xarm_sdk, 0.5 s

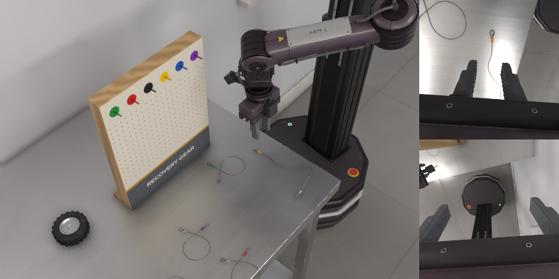R 501 -106 547, 0 0 -100, 0 -100 0, 110. L 494 197 105, -1 9 -100, -99 -14 0, 32. Camera 1099 801 1045, -38 -54 -75, -78 63 -5
right.set_servo_cartesian([501.1, -106.4, 547.0, 179.9, 0.0, 0.0])
right.set_gripper_position(850)
left.set_servo_cartesian([494.5, 197.0, 105.3, 179.9, 5.0, -81.9])
left.set_gripper_position(250)

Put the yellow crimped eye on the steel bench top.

finish()
